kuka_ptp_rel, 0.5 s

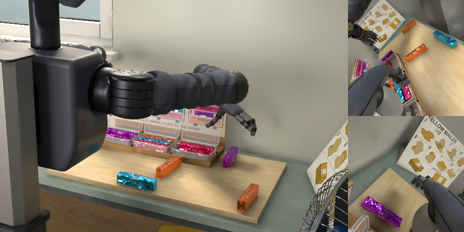R joints 85 32 -93 69 57 -103 121, 641 -312 139, 0 0 -100, 8 -100 0, 96, tips 15 -34 109, 21 127 110, 4 128 111, -13 128 107, -30 123 86. L joints 89 36 -94 85 119 -60 -53, 546 77 170, 0 -1 -100, 6 100 -1, 44, tips 15 -17 124, 23 -76 125, 7 -76 126, -10 -40 66, -21 -39 59. Torso joints 697. Base. Camera -897 -731 701, 88 36 -31, 39 -92 4

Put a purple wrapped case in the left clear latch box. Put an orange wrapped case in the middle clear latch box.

R: PTP_REL {A1 0.02, A2 -0.51, A3 0.10, A4 -1.55, A5 0.09, A6 -0.13, A7 -0.39}
R: SET_thumb({thumb_x 0.3, thumb_y 0.3, thumb_z 1.2})
R: SET_index({index_x 0.2, index_y -1.9, index_z 1.9})
L: PTP_REL {A1 -0.03, A2 -0.05, A3 0.01, A4 -0.11, A5 0.03, A6 -0.03, A7 -0.06}
